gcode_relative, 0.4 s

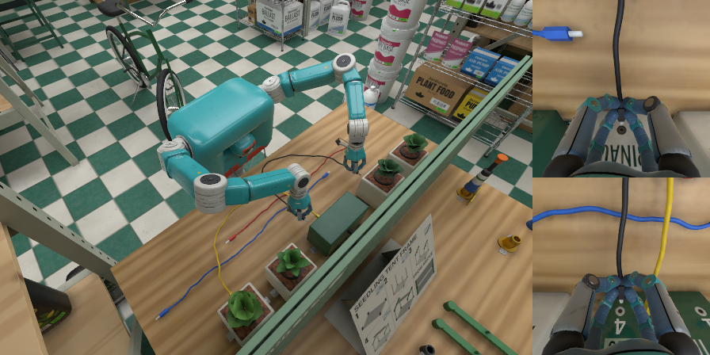R 498 -52 879, 16 -2 -99, 75 66 11, 12, tips 0 -10 122, 10 0 121, 0 15 122, -14 0 122. L 527 279 880, 19 -2 -98, -64 75 -14, 12, tips 0 11 122, 11 0 122, 0 -14 123, -15 0 123. Base. Camera 770 -479 1791, -43 41 -80, 72 69 -3

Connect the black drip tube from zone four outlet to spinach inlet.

T1 G91 G1 X5.0 Y0.2 Z-2.8 A0.0 B0.0 C0.0 S0.0
T2 G91 G1 X3.3 Y0.4 Z-1.3 A0.0 B0.0 C0.0 S0.0
